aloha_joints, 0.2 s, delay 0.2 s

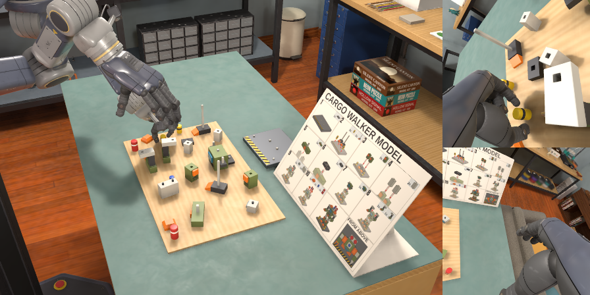R joints -66 83 51 102 -71 -97 -26, 483 -61 411, 0 0 -100, 100 0 0, 96, tips 15 -12 123, 21 106 124, 4 106 125, -13 107 122, -28 104 102. L joints 88 57 -129 107 8 -90 97, 320 391 30, -22 15 -97, -56 -83 0, 18, tips 14 -24 124, 16 -69 125, 6 -44 74, -10 -40 66, -22 -39 59. Torso joints 696. Base. Camera 828 -809 914, -20 78 -59, 97 25 -1
[1.529, 0.987, -2.244, 1.868, 0.145, -1.563, 1.692, 0.18, 0.014, -0.024, 0.124, 0.016, -0.069, 0.125, 0.006, -0.044, 0.074, -0.010, -0.040, 0.066, -0.022, -0.039, 0.059, -1.149, 1.446, 0.884, 1.780, -1.238, -1.700, -0.446, 1.00, 0.015, -0.012, 0.123, 0.021, 0.106, 0.124, 0.004, 0.106, 0.125, -0.013, 0.107, 0.122, -0.028, 0.104, 0.102, 0.696, 0.000, 0.000, 0.000]

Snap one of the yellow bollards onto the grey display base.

[1.530, 0.982, -2.251, 1.856, 0.138, -1.553, 1.697, 0.17, 0.015, -0.026, 0.124, 0.015, -0.067, 0.125, 0.006, -0.044, 0.074, -0.010, -0.040, 0.066, -0.021, -0.039, 0.058, -1.149, 1.446, 0.885, 1.780, -1.238, -1.699, -0.446, 1.00, 0.015, -0.012, 0.123, 0.021, 0.106, 0.124, 0.004, 0.106, 0.125, -0.013, 0.107, 0.122, -0.028, 0.104, 0.102, 0.696, 0.000, 0.000, 0.000]
